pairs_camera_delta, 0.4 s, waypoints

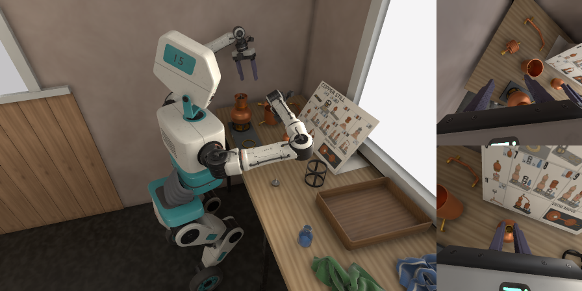R 379 -81 1369, 49 50 71, 48 53 -70, 22. L 180 -395 1551, 27 81 52, 76 15 -63, 85. Base. Camera 914, -6 -78 -62

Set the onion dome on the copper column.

R: position x=-70 y=-116 z=-40 rotation rx=-2.7 ry=-14.1 rz=-9.3 grip=-22 | L: position x=+0 y=+0 z=+0
